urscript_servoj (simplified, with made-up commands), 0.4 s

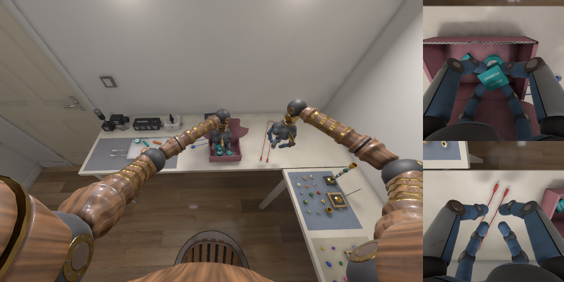R joints 57 68 -95 92 68 -86 -14, 697 -352 185, 0 0 -100, 63 78 0, 35, tips 0 -28 179, 27 0 179, 0 27 179, -27 0 179. L joints 13 45 -66 72 41 -94 9, 713 -10 89, -1 0 -100, -78 63 1, 45, tips 0 32 179, 32 0 179, -1 -33 178, -33 0 178. Torso joints 567. Base. Camera 113 3 943, 60 5 -80, 8 -100 0
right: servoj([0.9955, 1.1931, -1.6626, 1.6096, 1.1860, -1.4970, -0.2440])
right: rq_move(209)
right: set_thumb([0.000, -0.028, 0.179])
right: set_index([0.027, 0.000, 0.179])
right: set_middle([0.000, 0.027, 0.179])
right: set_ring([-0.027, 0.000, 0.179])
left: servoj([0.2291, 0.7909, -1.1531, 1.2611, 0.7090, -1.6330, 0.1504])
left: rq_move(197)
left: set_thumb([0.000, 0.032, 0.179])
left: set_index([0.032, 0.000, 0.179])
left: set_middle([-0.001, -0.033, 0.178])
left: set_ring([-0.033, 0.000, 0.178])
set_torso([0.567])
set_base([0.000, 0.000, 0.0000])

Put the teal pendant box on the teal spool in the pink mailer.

right: servoj([0.9958, 1.1930, -1.6629, 1.6105, 1.1859, -1.4970, -0.2435])
left: servoj([0.2114, 0.7724, -1.1710, 1.1740, 0.6976, -1.5362, 0.1335])
left: rq_move(216)
left: set_thumb([0.000, 0.024, 0.175])
left: set_index([0.021, 0.002, 0.174])
left: set_middle([-0.001, -0.021, 0.173])
left: set_ring([-0.021, -0.002, 0.173])
set_base([0.000, 0.000, -0.0002])
